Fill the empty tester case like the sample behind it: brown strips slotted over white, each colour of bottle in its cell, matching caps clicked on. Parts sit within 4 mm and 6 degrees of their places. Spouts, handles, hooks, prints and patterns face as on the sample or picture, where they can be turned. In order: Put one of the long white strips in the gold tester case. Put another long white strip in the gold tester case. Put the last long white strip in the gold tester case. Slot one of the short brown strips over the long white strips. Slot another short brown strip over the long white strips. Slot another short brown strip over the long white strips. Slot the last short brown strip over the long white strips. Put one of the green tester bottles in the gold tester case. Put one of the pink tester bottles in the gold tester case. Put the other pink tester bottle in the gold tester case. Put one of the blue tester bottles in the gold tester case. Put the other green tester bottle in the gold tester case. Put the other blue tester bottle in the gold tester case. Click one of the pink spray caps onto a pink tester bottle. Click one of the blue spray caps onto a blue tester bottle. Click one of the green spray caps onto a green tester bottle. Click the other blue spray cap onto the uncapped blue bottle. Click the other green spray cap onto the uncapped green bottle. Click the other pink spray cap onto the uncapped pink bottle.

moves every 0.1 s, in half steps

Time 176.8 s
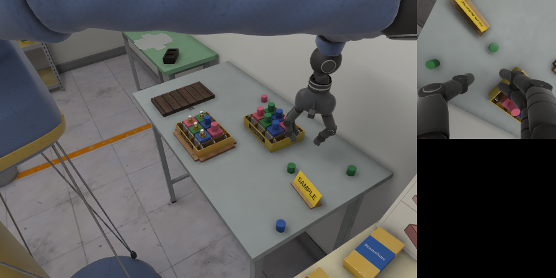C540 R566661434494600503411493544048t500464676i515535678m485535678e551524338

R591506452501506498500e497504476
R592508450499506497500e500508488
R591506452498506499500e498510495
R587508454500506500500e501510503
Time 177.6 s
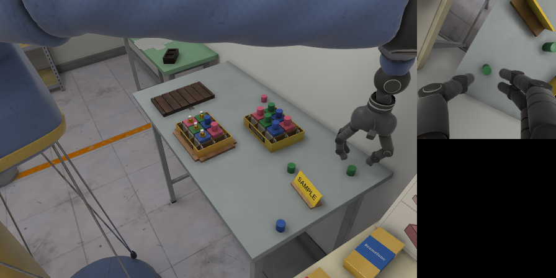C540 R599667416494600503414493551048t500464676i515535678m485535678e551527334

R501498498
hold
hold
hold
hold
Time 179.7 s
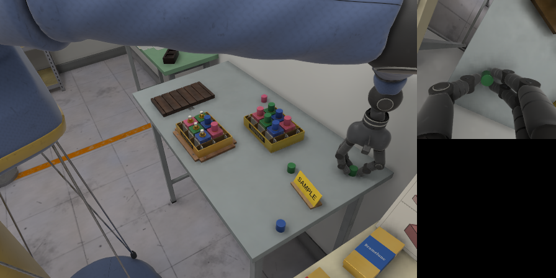C540 R598680416495600503414494551016t500478677i515517679m485516678e550534337

R495452502t500523490i500483493m500486493e502474497
R491426504500498500500t500518493i500487495m500488495
R482412508500494500500t500517493i500486495m500487495
R467408518500494500500t500518493i500485494m500486495
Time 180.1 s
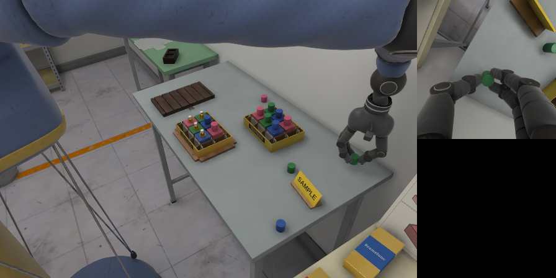C540 R597666417495600504413494549011t500481676i515516678m485515677e550526332

R451414527497496501500t500520491i500483493m500484494
R433434538497494501500t500522490i500482492m500482493
R419458547499494502500t500523489i500481492m500482492e503486515
R412478552499496502500e503494524
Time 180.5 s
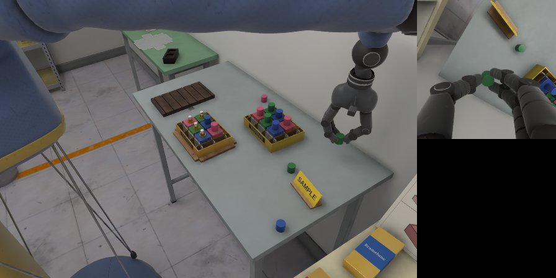C540 R583652425495600503411494546011t500482676i515515678m485515678e551519331

R406490553499496502500e503500531
R406498553499494502500t500521490i500483493m500484493e503506536
R407498552500494500500t500516493i500487495m500488495e503508536
R407496552502494501500e504510539
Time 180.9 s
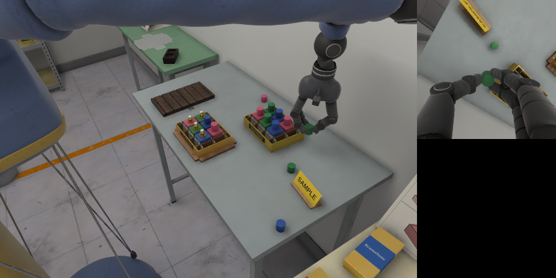C540 R563651437495600502410495543011t500482676i515516678m485515678e551519338

R406494553t500517493i500486495m500486495e504510546
R406498553499496502500t500516493m500487495e501508551
R409496553499494502500
R408496554502494501500
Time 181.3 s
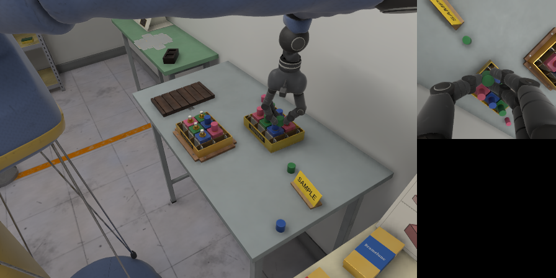C540 R543650449495600502408494539011t500482676i515516678m485515678e552520349

R406500551502494501500
R407496552e497508563
R407498552500496500500
R407496552500494500500
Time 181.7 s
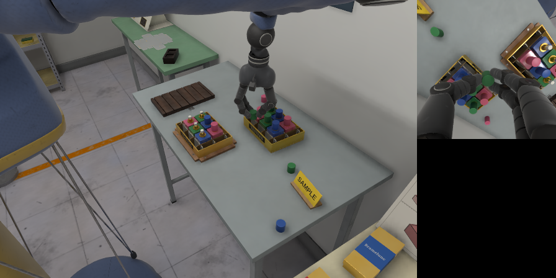C540 R523651461495600502407495536011t500482676i515516678m485515678e551522363

R409496553499494502500
R407498552499494502500e487510577
R406498553e485506576
R408498554502496501500
